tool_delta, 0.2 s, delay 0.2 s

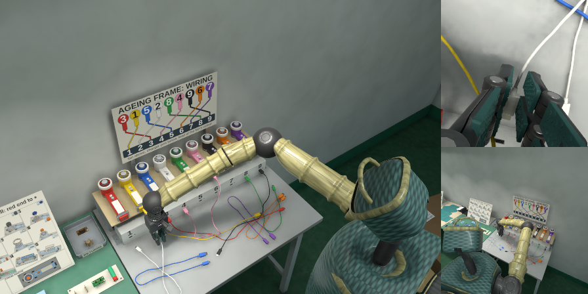R -227 1404 945, 0 100 1, -82 0 -57, 15. Camera 1464, 1 68 73, 100 -2 0

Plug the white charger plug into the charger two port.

R472497510500500500486
